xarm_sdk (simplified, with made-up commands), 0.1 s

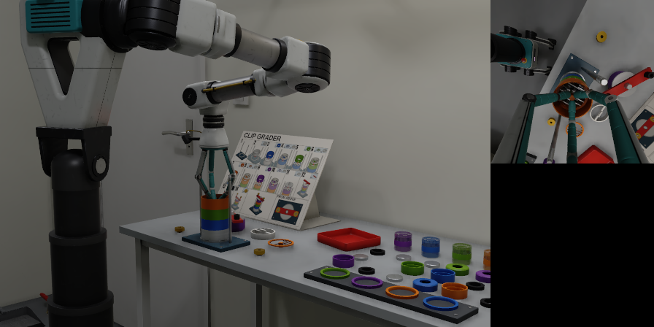R 486 -66 923, 0 0 -100, 94 -34 0, 8, tips 0 -10 199, 8 5 199, -11 6 199. Base. Camera -1041 -951 1283, 88 45 -14, 46 -89 -1
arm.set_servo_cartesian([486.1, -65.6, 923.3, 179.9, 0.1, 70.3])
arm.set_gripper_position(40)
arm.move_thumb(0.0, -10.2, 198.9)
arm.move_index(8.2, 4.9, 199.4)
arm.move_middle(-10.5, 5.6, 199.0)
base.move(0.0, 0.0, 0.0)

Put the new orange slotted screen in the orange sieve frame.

arm.set_servo_cartesian([486.7, -65.7, 923.2, 179.9, 0.1, 71.3])
arm.set_gripper_position(0)
arm.move_thumb(0.0, -9.2, 198.4)
arm.move_index(6.2, 3.9, 198.9)
arm.move_middle(-8.0, 4.1, 198.0)
